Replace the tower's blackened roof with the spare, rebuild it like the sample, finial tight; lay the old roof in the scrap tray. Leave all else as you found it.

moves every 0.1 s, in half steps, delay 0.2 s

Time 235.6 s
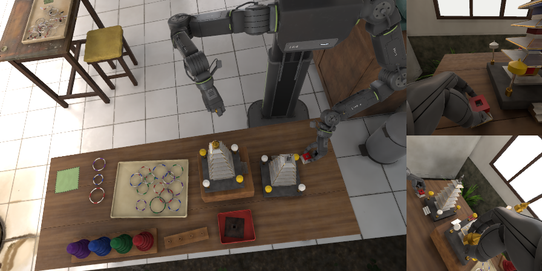C564 R485721386500600500545500411018t513524604i520554605m505555605r491536547l482535543e450700472 L583806364439577480469500595015t513480604i513442605m505463561r492466554l482467549e666748427

L498392486500506500500r500500498l500500498e531456466
L497372479500510500500m500500497r500500498l500500498e532442453
L494360471500512500500e530434445
L489358466500514500500m500500498r500500498l500499498e522432442
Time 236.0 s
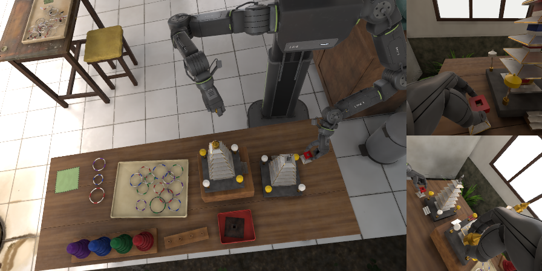C564 R485721386500600500545500411018t512524604i520554605m505555605r491536547l482535543e450700472 L582799364439577480469500595015t513480604i514443606m505463558r492467552l482467547e669745425

Rt501509498 L484358462500514500500m500500498r500500498e514432440
L481358460500514500500e506430439
L477360459500514500500e497428439
L471360458500514500500i501513496m500499499r500499499l500499499e489428438
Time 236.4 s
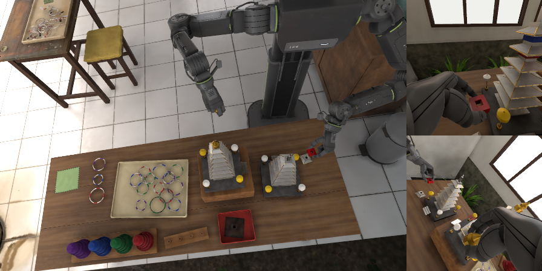C564 R485722386500600500545500411018t512524604i520554605m505555605r491536547l482535543e450700473 L581778359438577484475500597015t513480604i514443606m505463555r492467550l482466545e673734415

Rt501510497 L465362455500514500500e480428438
Ri499496499m500494498 L459364455499514502500e469428437
L450368455499514502500e460428438
L439376456499514502500r500499499l500500499
